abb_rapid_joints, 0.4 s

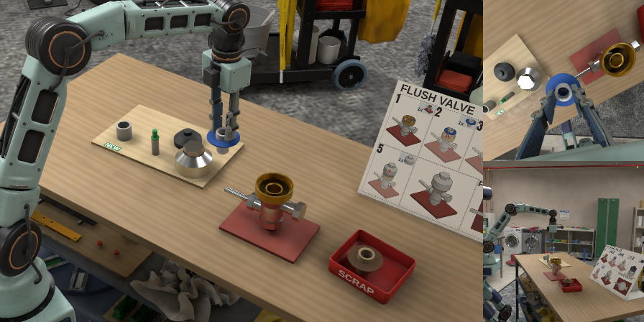R joints -24 29 -33 73 15 82 -9, 568 27 221, -1 0 -100, 2 -100 0, 34. Torso joints 304. Base. Camera -177 -844 1038, 53 57 -62, 76 -65 5
MoveAbsJ [-23.9,29.2,-32.7,73.4,15.4,82.1,-8.8], vmax, fine, tool0;
g_MoveTo 33.9;
Set_torso [304.0];
Set_base [0.0,0.0,0.0];

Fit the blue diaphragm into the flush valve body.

MoveAbsJ [-12.8,32.9,-34.4,66.1,17.9,86.2,-9.6], vmax, fine, tool0;
g_MoveTo 25.9;
Set_base [-0.1,0.0,0.0];
